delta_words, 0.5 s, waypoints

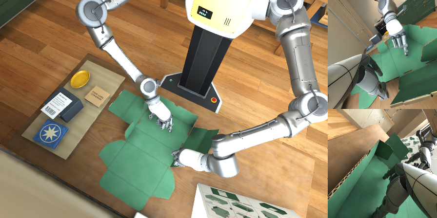R 71 973 424, -9 98 -17, 79 -3 -61, 69, tips 9 -9 132, 18 105 136, 6 47 80, -11 43 72. L 158 927 239, -13 99 4, 93 13 -34, 10, tips 17 -34 119, 18 -72 123, 7 -47 80, -11 -43 71. Base. Camera 989, 8 88 46, 100 -9 0

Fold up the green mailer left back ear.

R left 1 down 17 away 5 tipaway 1 ccw 1 close 16t501504501i507496501m500500500r500501499 L left 11 down 3 away 6 tipaway 0 close 4t500497504i500500500m500500500r500500500 B500500500
